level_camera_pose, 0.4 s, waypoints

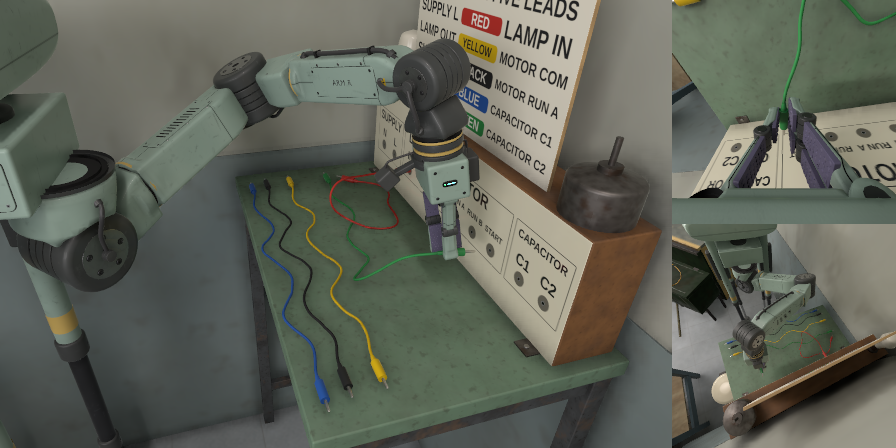R 165 391 594, 21 98 2, -10 1 99, 11. Base. Camera 504, 1 52 86, 100 -1 0
R541598398521598502490501599011 B500500500

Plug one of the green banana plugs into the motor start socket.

R546601403520598506472500596000
